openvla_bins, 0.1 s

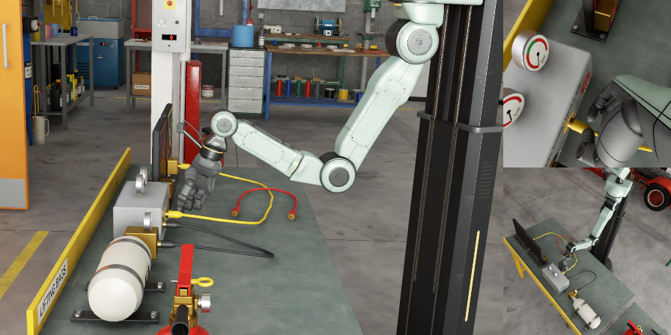R -195 114 1779, -39 80 -46, -10 46 88, 5, tips 21 40 126, 24 75 130, 8 54 76, -13 51 67. Base. Camera 632, 5 -97 -25

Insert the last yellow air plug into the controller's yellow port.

143 118 136 138 112 126 39 128 125 129 127 131 128 128 128 130 128 126 131 128 128 128
